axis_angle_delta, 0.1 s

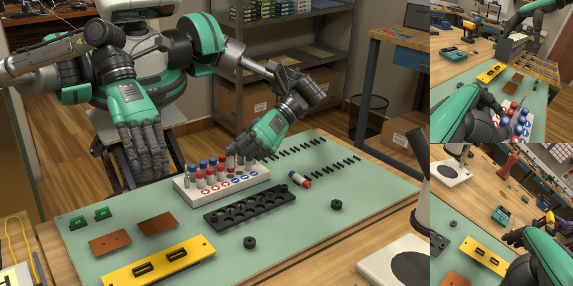R 573 -177 1090, 0 0 -100, 100 2 0, 96, tips 15 -12 123, 21 106 124, 4 106 125, -13 107 122, -28 104 102. L 497 48 993, -52 -56 -64, -72 69 -2, 5, tips 15 -32 125, 15 -60 126, 7 -44 66, -10 -42 58, -22 -41 53. Base. Camera 1207 -392 1475, -76 43 -49, 50 87 -3

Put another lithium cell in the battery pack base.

right position: -0.1 0.0 0.1; thumb: 0.0 0.0 0.0
left position: 0.0 0.0 -0.7; rotation: 0.23 -0.97 0.11 0.4; gripper: 0.0; thumb: 0.1 -0.7 -0.2; index: 0.1 0.8 -0.2; middle: 0.0 0.0 0.0; ring: 0.0 0.0 0.1; little: 0.0 0.0 0.1
base: 0.0 0.0 0.0
